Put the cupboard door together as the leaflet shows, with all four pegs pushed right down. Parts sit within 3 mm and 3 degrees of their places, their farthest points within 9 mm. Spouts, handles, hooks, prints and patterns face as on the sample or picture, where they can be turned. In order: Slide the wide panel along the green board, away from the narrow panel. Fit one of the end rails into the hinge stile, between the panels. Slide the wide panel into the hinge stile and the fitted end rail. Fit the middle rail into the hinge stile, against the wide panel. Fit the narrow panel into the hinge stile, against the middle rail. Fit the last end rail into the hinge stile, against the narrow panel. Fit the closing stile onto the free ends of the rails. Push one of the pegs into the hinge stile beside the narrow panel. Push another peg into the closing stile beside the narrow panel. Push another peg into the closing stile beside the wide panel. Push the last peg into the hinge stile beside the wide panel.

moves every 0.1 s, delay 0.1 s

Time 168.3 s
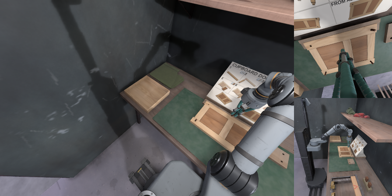C553 R649664335501600500596499472008e611569294

hold
hold
R496501506
R492501514
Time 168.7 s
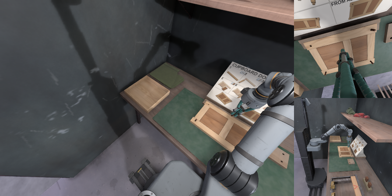C553 R649664336501600501596500471008e611569295

R485503525
R479506534
R476509539
R475511540
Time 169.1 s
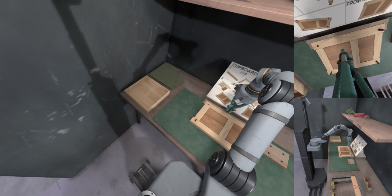C553 R641665348500600500596500471008e607576304

R476513538
R479514535
R482515530
R486515524
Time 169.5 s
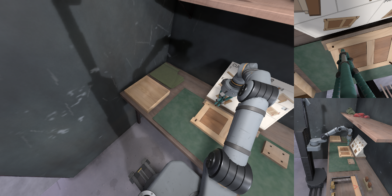C553 R632670362501600500596499471008e603585312

R491512516
R495510509
R499507503
R500504501
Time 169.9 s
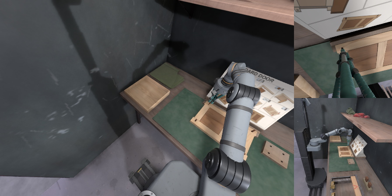C553 R628677370501600500596499472008e601594317

hold
hold
hold
R501501500
R501504500500499500500
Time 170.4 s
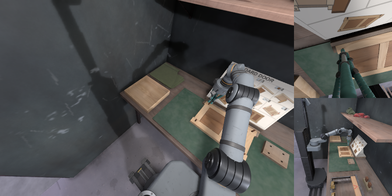C553 R628677370501600501596500472008e601594317

R501506500
R500507500
R500507500
R500507500
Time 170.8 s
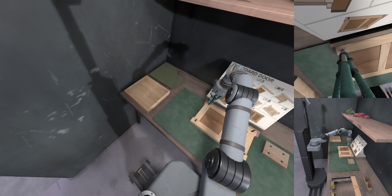C553 R628680370501600501596500472008e601595318

R500509500
R500511500499500500500
R500513499
R500513499
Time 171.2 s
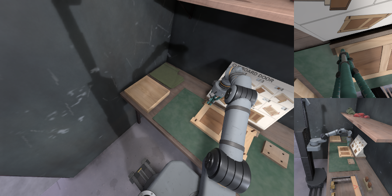C553 R628683370501600500596499472008e601597318

R500511499
R500511499
hold
hold
